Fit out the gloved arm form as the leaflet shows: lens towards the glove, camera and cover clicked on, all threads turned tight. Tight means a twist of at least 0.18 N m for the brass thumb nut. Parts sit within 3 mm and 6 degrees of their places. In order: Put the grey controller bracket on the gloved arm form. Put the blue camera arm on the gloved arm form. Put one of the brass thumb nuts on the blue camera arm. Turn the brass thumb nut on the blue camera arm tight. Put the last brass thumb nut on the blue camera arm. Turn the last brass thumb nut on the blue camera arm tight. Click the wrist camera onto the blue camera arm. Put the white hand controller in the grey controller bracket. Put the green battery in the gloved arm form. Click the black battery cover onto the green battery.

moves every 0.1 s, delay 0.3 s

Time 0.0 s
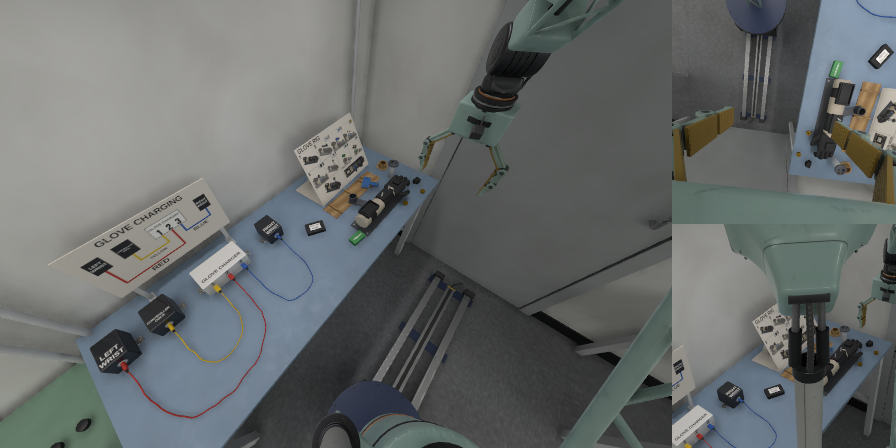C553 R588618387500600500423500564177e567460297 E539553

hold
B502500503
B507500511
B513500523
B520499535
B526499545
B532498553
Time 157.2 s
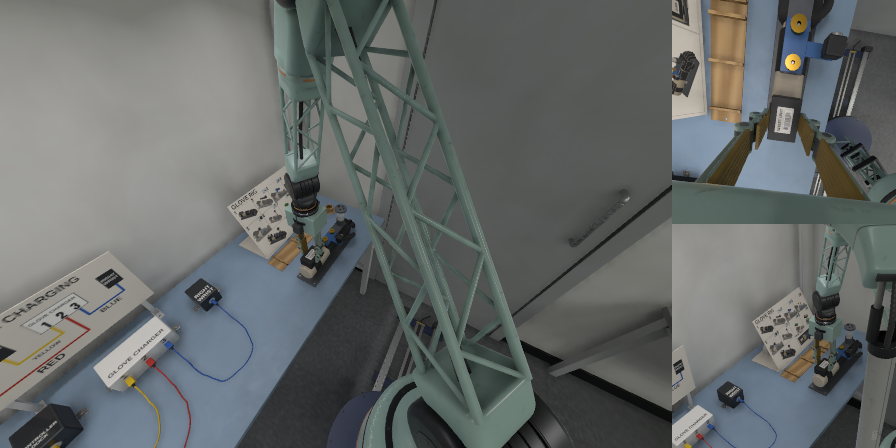C544 R473676396501600501586500449055e492482356 E486544

hold
R500506500
R500502500
R500500500
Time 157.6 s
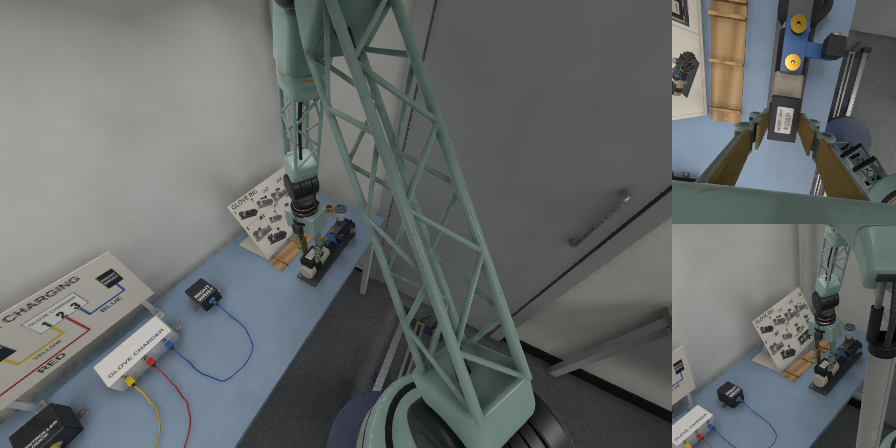C543 R473676396501600502586500448055e492482356 E486544

R500499500
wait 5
R500499500500500500531
hold
hold
hold
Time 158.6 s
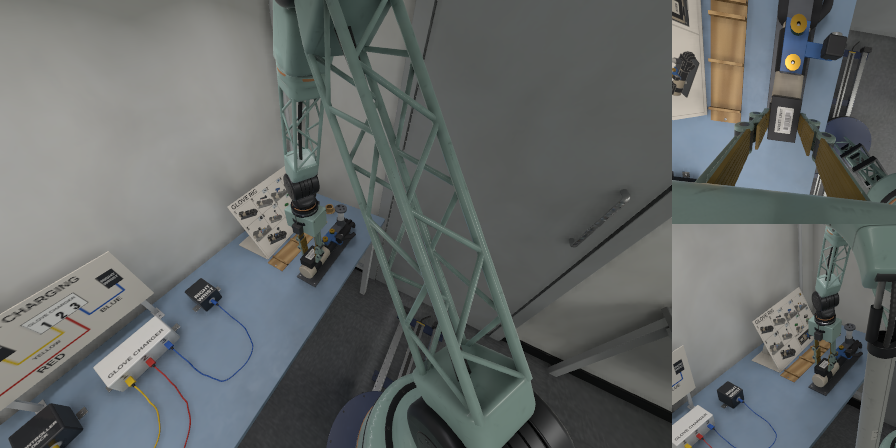C544 R473676396501600502586500448055e492482356 E486544

hold
hold
R500493501
R500482501
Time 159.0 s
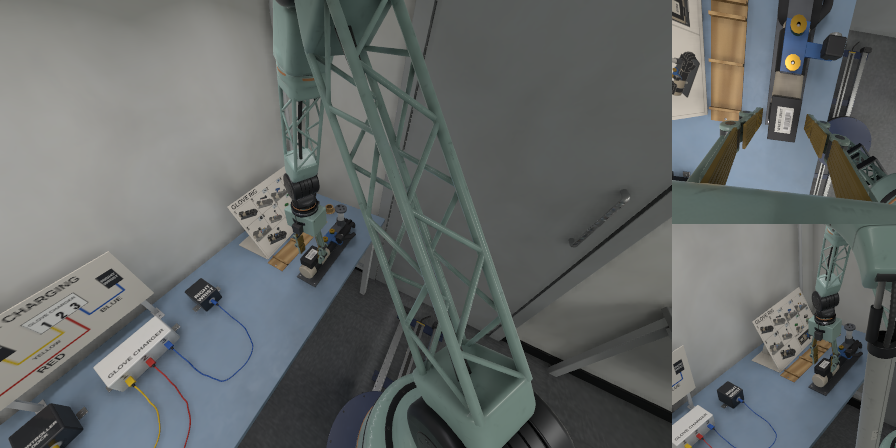C544 R473676396501600502586500448086e492481356 E486544

R503469503
R505459508
R507455512
R507456512
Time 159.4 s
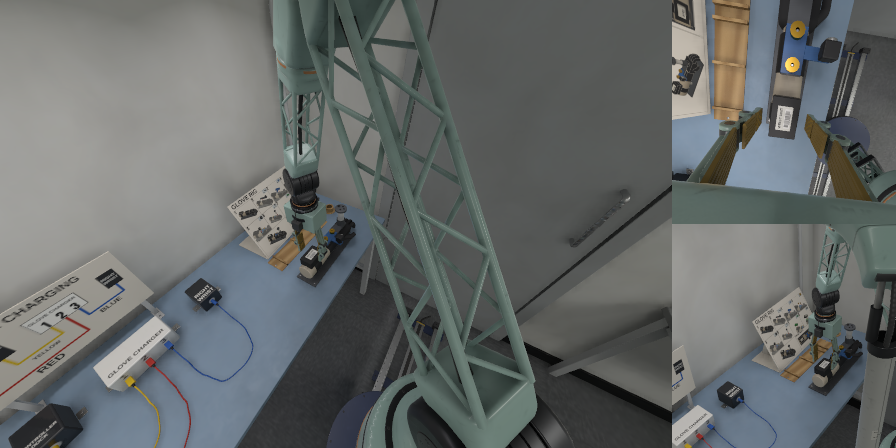C544 R473670396501600502586500448086e493479353 E486544

R506464510
R504474507
R502486504
R501495502
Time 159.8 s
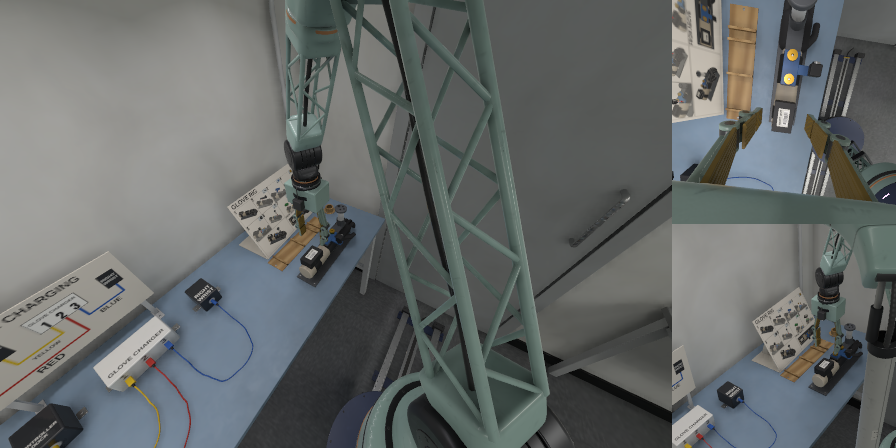C544 R476651401500600503586501448086e502468343 E486544

hold
hold
hold
hold
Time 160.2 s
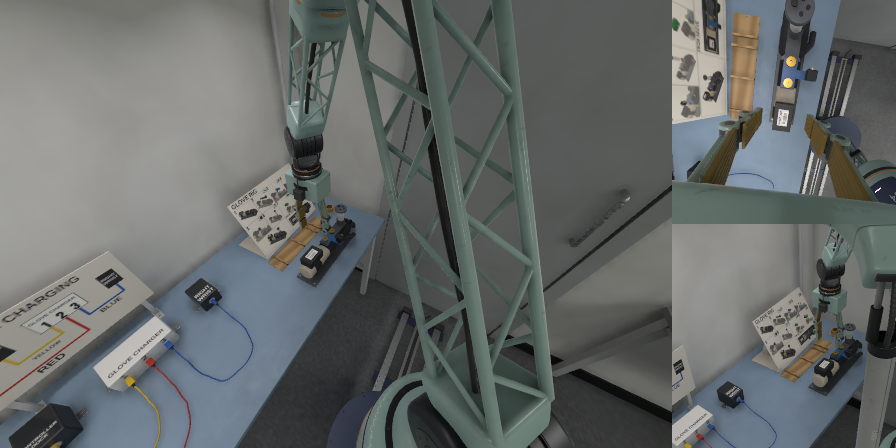C544 R477646402501600502586500448086e505464339 E486544

hold
hold
hold
hold
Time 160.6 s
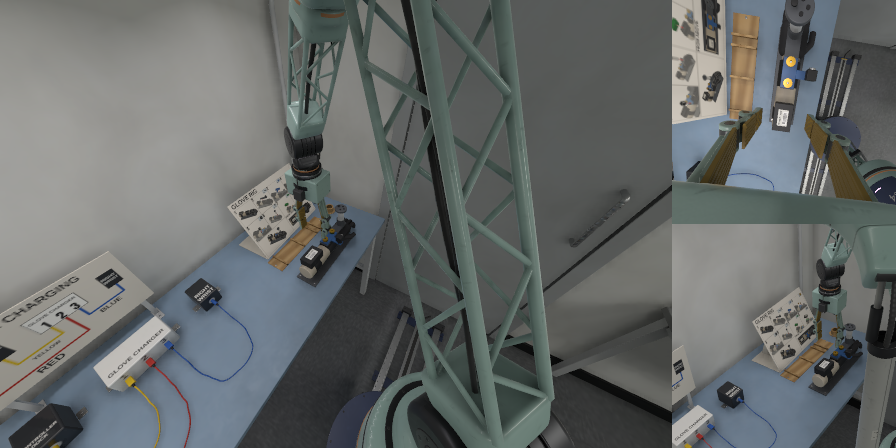C544 R477646402501600502586500448086e505465339 E486544

hold
hold
hold
hold
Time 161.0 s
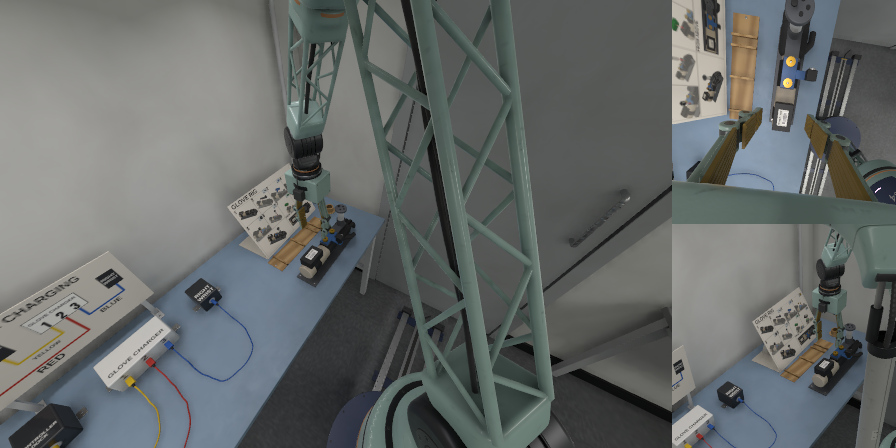C544 R477646402501600502586500448086e505465339 E486544

done
